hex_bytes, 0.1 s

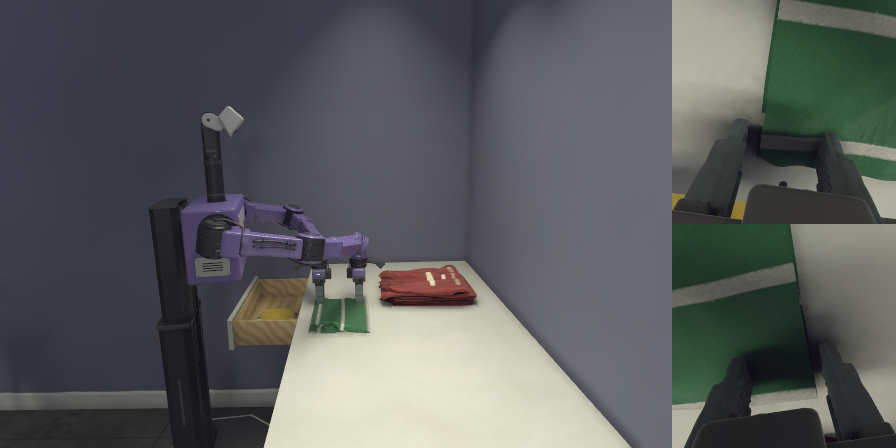R 69 637 1618, 0 100 -4, 3 4 100, 53. L -82 638 1622, 0 100 -3, -3 -3 -100, 53. Base. Camera 1456, -1 21 98, 100 3 0

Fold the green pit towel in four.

80280380D8008008006F580080280F80080080070A800800800
